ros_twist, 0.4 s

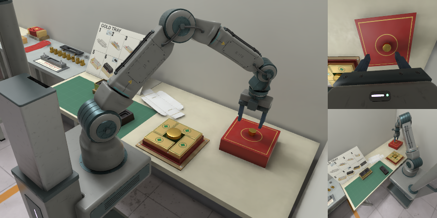R 527 -330 125, -1 1 -100, 10 -100 -1, 73. Base. Camera -400 -596 777, 67 49 -56, 61 -79 3

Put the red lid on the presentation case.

twist: {linear: {x: 0.022, y: -0.029, z: 0.000}, angular: {x: 0.00, y: 0.00, z: 0.00}}
gripper: {position: 0.073}
cmd_vel: {linear: {x: 0.000, y: 0.000}, angular: {z: 0.000}}
